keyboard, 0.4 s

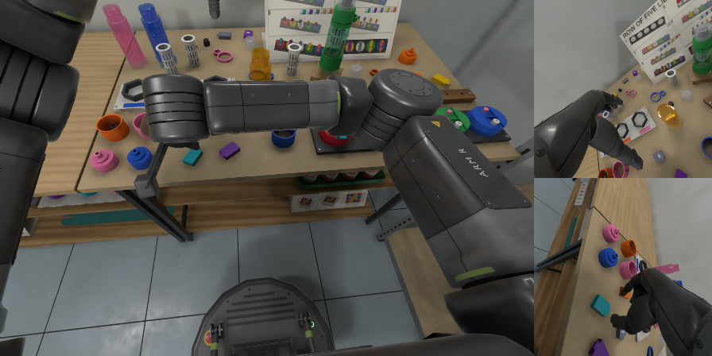R -173 372 305, 17 91 39, -92 0 39, 24, tips 15 20 125, 15 73 125, 7 44 74, -9 40 66, -21 40 59. L -81 156 439, 0 100 0, 10 0 -99, 96, tips 15 12 123, 21 -106 124, 4 -106 125, -13 -107 122, -28 -104 102. Base. Camera 1233, 2 86 50, 100 -2 0

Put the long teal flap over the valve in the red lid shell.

R> f2
